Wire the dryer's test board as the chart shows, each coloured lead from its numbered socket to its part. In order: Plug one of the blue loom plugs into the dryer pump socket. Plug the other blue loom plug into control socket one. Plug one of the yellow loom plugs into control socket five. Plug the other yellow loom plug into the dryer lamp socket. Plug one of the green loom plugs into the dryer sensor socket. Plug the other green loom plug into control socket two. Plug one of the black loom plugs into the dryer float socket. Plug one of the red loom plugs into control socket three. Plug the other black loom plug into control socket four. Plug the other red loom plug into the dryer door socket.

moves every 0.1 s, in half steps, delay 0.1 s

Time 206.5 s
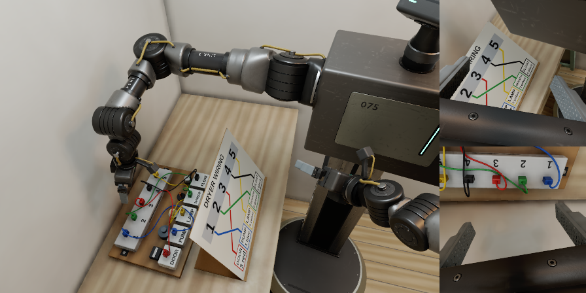C550 R413708387478598501496500400110e446625441 L552670369459550576582557507110e611603271

done
